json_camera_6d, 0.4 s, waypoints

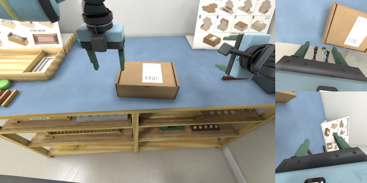R 301 -135 414, 5 -41 91, 3 -91 -41, 80. L -93 -84 390, 1 65 76, 100 3 -3, 76. Base. Camera 1267, 0 -66 -75
{"right": {"position": [0.301, -0.135, 0.414], "rotation": [-0.998, -0.047, 0.034, 0.029, -0.912, -0.410], "gripper": 0.080}, "left": {"position": [-0.093, -0.084, 0.390], "rotation": [0.046, -0.760, 0.648, 0.999, 0.032, -0.034], "gripper": 0.076}, "base": [0.000, 0.000, 0.000]}

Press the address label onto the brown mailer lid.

{"right": {"position": [0.301, -0.135, 0.415], "rotation": [-0.998, -0.048, 0.036, 0.029, -0.912, -0.410], "gripper": 0.080}, "left": {"position": [-0.161, -0.089, 0.373], "rotation": [0.046, -0.756, 0.653, 0.999, 0.037, -0.028], "gripper": 0.080}, "base": [0.000, 0.000, 0.000]}
